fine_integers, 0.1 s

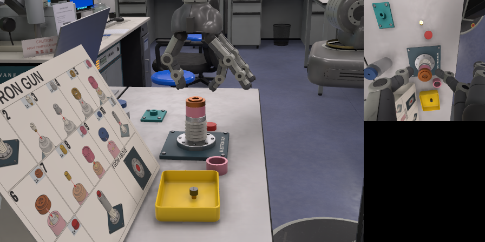R 394 459 154, 0 0 -100, -100 -5 0, 53, tips 0 -39 176, 30 118 163, 0 37 178, -30 117 163. Camera 109 1430 427, 30 -89 -34, -95 -31 -2
39399,45936,15412,-22745,21604,-17,5276,0,-3896,17585,3034,11820,16255,0,3710,17814,-3034,11707,16307

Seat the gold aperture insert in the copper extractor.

40383,41143,13596,-22757,21638,-8,5326,0,-3918,17586,3034,12380,15777,0,3729,17807,-3034,12407,15707
